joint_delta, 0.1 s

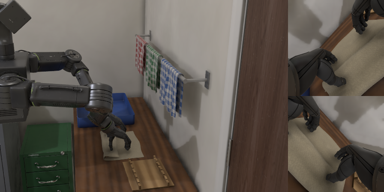R joints 90 18 -125 105 37 -62 110, 497 -25 25, 0 1 -100, 100 5 0, 56, tips 13 5 105, 18 73 106, 3 74 105, -11 74 102, -23 76 91. L joints 85 39 -120 109 31 -52 90, 510 117 20, 0 0 -100, -98 19 0, 56, tips 13 -5 104, 17 -73 105, 4 -73 105, -10 -74 102, -23 -75 92. Torso joints 702. Base. Camera 205 -1436 781, 26 91 -33, 96 -27 2

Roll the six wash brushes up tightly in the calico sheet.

R499499502483505512488499t500500500i500500500m500500500r500500500l500501500 L501494502482511510490500t500500500i500500500m500501500r500500500l500500500
